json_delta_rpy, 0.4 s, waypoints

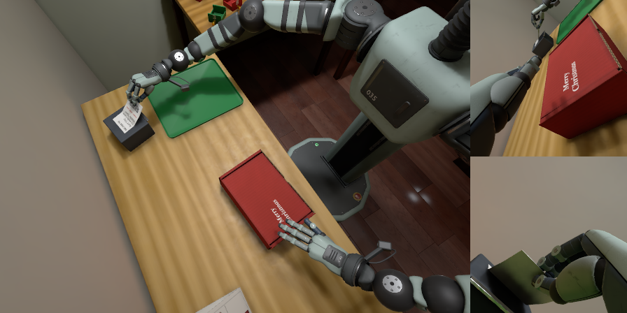R 717 -433 124, 78 19 -60, 59 14 80, 0, tips 13 34 103, 20 42 105, 4 43 104, -8 34 49. L 480 196 106, 15 -26 -96, -43 85 -30, 25, tips 47 -87 62, 23 -121 81, 4 -129 85, -15 -122 82. Base. Camera 644 144 759, -17 -35 -92, -87 49 -3

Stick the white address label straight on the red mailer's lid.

{"right": {"position": {"x": -6.2, "y": 21.9, "z": 65.6}, "rotation": {"roll": -0.7, "pitch": 4.1, "yaw": -0.5}, "thumb": {"thumb_x": 1.6, "thumb_y": 8.6, "thumb_z": -2.7}, "index": {"index_x": -2.6, "index_y": -6.6, "index_z": -3.2}, "middle": {"middle_x": 0.4, "middle_y": -4.6, "middle_z": -2.7}, "ring": {"ring_x": 0.0, "ring_y": 0.5, "ring_z": -1.1}}, "left": {"position": {"x": -0.7, "y": 0.1, "z": 0.3}, "thumb": {"thumb_x": 0.2, "thumb_y": 0.3, "thumb_z": 0.1}, "index": {"index_x": 0.1, "index_y": 0.0, "index_z": -0.1}, "middle": {"middle_x": -0.2, "middle_y": 0.3, "middle_z": 0.5}, "ring": {"ring_x": 0.1, "ring_y": 0.0, "ring_z": -0.1}}, "base": {"forward": -0.1, "left": 0.0, "turn_left": 0.0}}
